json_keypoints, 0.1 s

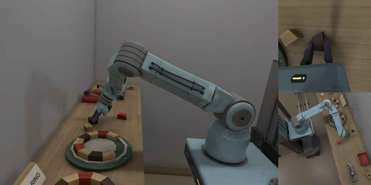R 601 -249 875, 50 11 -86, 23 -97 1, 27. Camera 426 729 1315, -3 -96 -29, -100 1 8
{"arm": {"points": [540.8, -262.2, 977.8, 595.3, -225.8, 874.5, 606.1, -271.5, 874.8]}}

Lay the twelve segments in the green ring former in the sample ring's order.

{"arm": {"points": [540.8, -262.2, 980.8, 596.3, -230.1, 877.6, 605.1, -267.2, 877.8]}}
